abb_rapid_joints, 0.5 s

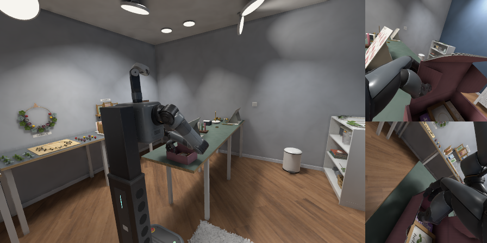R joints 24 33 -60 114 38 -51 -20, 438 78 95, 23 3 -97, 8 100 5, 43, tips 17 17 123, 26 78 124, 6 76 125, -15 77 121. L joints 47 60 -70 100 125 -6 0, 585 80 166, -7 -81 -58, -96 20 -18, 4, tips 16 -35 122, 25 -58 122, 6 -54 126, -13 -53 121. Torso joints 758. Base. Camera -640 -726 649, 83 51 -20, 52 -85 -4
T_ROB_R: MoveAbsJ [24.3,33.5,-60.0,114.2,37.5,-51.0,-19.7], vmax, fine, tool0;
T_ROB_R: g_MoveTo 43.3;
T_ROB_R: Set_thumb [17.3,17.3,123.4];
T_ROB_R: Set_index [26.4,78.1,124.4];
T_ROB_R: Set_middle [5.6,75.9,124.6];
T_ROB_R: Set_ring [-15.2,76.7,121.2];
T_ROB_L: MoveAbsJ [47.3,60.4,-69.7,99.7,125.5,-5.9,0.1], vmax, fine, tool0;
T_ROB_L: g_MoveTo 4.2;
T_ROB_L: Set_thumb [16.1,-35.5,122.4];
T_ROB_L: Set_index [24.6,-58.2,122.5];
T_ROB_L: Set_middle [5.6,-54.1,125.9];
T_ROB_L: Set_ring [-13.1,-53.3,120.9];
Set_torso [757.7];
Set_base [0.0,0.0,0.0];

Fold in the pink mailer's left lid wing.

T_ROB_R: MoveAbsJ [24.6,33.1,-60.8,112.5,37.2,-51.8,-19.8], vmax, fine, tool0;
T_ROB_R: g_MoveTo 29.8;
T_ROB_R: Set_thumb [16.5,24.4,123.4];
T_ROB_R: Set_index [26.3,73.2,124.2];
T_ROB_R: Set_middle [5.6,66.5,124.6];
T_ROB_R: Set_ring [-14.8,67.3,121.2];
T_ROB_L: MoveAbsJ [43.3,60.4,-64.5,100.5,122.0,-10.1,-5.4], vmax, fine, tool0;
T_ROB_L: g_MoveTo 26.4;
T_ROB_L: Set_thumb [16.4,-22.4,122.7];
T_ROB_L: Set_index [26.3,-74.2,123.7];
T_ROB_L: Set_middle [5.6,-69.6,125.2];
T_ROB_L: Set_ring [-14.4,-68.5,120.9];
